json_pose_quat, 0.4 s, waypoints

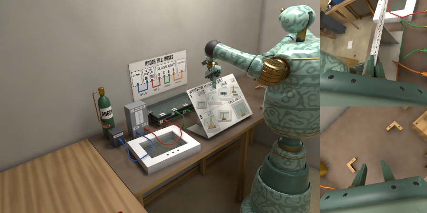R 407 -274 171, 43 -25 -87, -50 -86 0, 38. L 422 194 241, -51 50 -70, 81 -1 -59, 3. Base. Camera -468 1207 749, 75 -50 -43, -59 -80 -9
{"right": {"position": [0.407, -0.274, 0.171], "rotation": [0.065, 0.933, -0.252, 0.250], "gripper": 0.038}, "left": {"position": [0.422, 0.194, 0.241], "rotation": [0.383, -0.708, -0.592, 0.037], "gripper": 0.003}, "base": [0.000, 0.000, 0.000]}

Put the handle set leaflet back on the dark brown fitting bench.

{"left": {"position": [0.435, 0.194, 0.241], "rotation": [0.377, -0.711, -0.592, 0.033], "gripper": 0.004}}
